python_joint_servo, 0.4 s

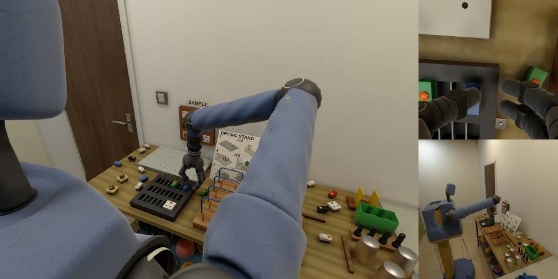R joints 107 8 -115 99 -61 15 -90, 705 125 68, -2 7 -100, 0 -100 -7, 25, tips 0 -21 174, 15 26 178, -15 26 178. Torso joints 692. Base. Camera -18 -268 738, 82 34 -45, 39 -92 2
arm.servo_j([1.870, 0.147, -2.011, 1.729, -1.066, 0.256, -1.563])
arm.gripper.move(0.025)
arm.move_thumb(0.000, -0.021, 0.174)
arm.move_index(0.015, 0.026, 0.178)
arm.move_middle(-0.015, 0.026, 0.178)
torso.move(0.692)
base.move(0.000, 0.000, 0.000)

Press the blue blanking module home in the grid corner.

arm.servo_j([1.911, 0.139, -1.995, 1.759, -1.114, 0.273, -1.529])
arm.gripper.move(0.048)
arm.move_thumb(0.000, -0.045, 0.182)
arm.move_middle(-0.015, 0.025, 0.179)
torso.move(0.690)
